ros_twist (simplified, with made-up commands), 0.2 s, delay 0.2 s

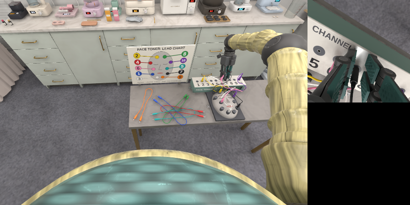R 902 -512 85, -31 -9 -95, 31 -95 -1, 20. Base. Camera 124 -1 805, 60 0 -80, 0 -100 0

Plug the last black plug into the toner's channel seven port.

twist: {linear: {x: 0.021, y: 0.008, z: 0.109}, angular: {x: 0.00, y: 0.00, z: 0.02}}
gripper: {position: 0.019}
cmd_vel: {linear: {x: 0.000, y: 0.000}, angular: {z: 0.00}}
